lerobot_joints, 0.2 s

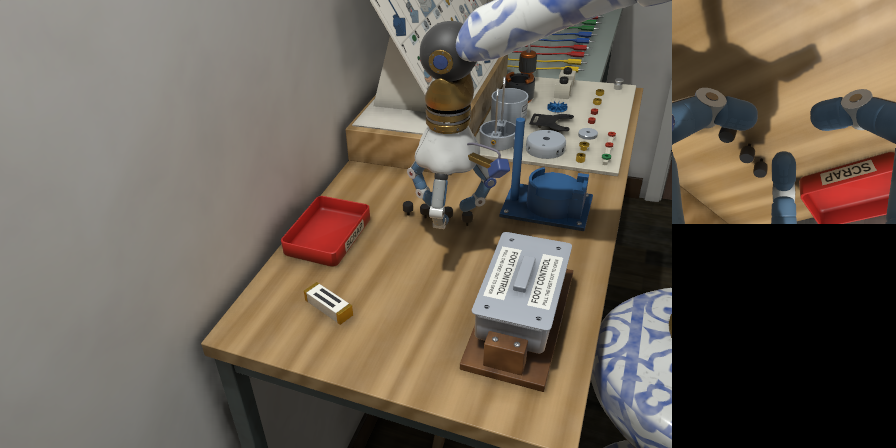R joints 4 11 3 108 -1 61 -35, 463 -8 75, 1 0 -100, 82 57 1, 40, tips 0 -28 133, 24 14 132, -24 14 133. Torso joints 415. Base. Camera 235 748 638, 39 -71 -59, -90 -42 -10
{"j1.pos": 3.9, "j2.pos": 10.7, "j3.pos": 3.1, "j4.pos": 107.9, "j5.pos": -0.6, "j6.pos": 60.7, "j7.pos": -35.2, "grip.pos": 28, "thumb_x.pos": 0.0, "thumb_y.pos": -28.0, "thumb_z.pos": 132.7, "index_x.pos": 24.2, "index_y.pos": 13.8, "index_z.pos": 132.4, "middle_x.pos": -24.0, "middle_y.pos": 13.7, "middle_z.pos": 132.5, "t1.pos": 414.9, "forward.pos": 0.0, "left.pos": 0.0, "turn_left.pos": 0.0}

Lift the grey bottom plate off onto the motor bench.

{"j1.pos": 0.6, "j2.pos": 5.3, "j3.pos": 3.9, "j4.pos": 113.0, "j5.pos": -0.2, "j6.pos": 61.5, "j7.pos": -22.7, "grip.pos": 28, "thumb_x.pos": 0.0, "thumb_y.pos": -27.9, "thumb_z.pos": 132.7, "index_x.pos": 23.8, "index_y.pos": 13.5, "index_z.pos": 132.5, "middle_x.pos": -23.6, "middle_y.pos": 13.4, "middle_z.pos": 132.7, "t1.pos": 414.9, "forward.pos": 0.0, "left.pos": 0.1, "turn_left.pos": 0.0}
